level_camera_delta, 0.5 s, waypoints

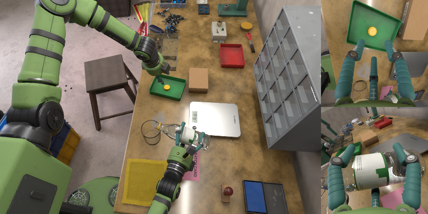R 83 700 326, 40 5 92, 90 -24 -37, 80. L -26 679 587, 22 94 26, 84 -32 44, 46. Camera 1507, -4 85 53, 100 5 0

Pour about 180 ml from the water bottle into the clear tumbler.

R500500499500500500496 L500500500
